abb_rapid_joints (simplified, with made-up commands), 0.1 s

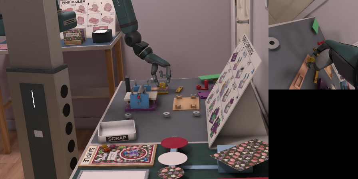R joints 94 63 103 -29 -28, 14 -571 24, -29 -13 -95, 30 -95 4, 10, tips 15 28 124, 15 63 125, 6 44 67. Torso joints 755. Base. Camera -1729 -1255 591, 86 41 -30, 40 -91 -8
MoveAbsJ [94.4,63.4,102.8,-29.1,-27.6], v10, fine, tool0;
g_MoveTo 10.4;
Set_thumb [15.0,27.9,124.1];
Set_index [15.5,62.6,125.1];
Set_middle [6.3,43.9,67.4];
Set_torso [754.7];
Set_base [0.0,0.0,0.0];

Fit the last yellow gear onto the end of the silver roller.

MoveAbsJ [94.4,61.4,104.1,-28.4,-27.6], v80, fine, tool0;
g_MoveTo 0.0;
Set_thumb [16.1,39.4,121.1];
Set_index [17.1,51.2,121.3];
Set_middle [6.3,43.9,65.6];
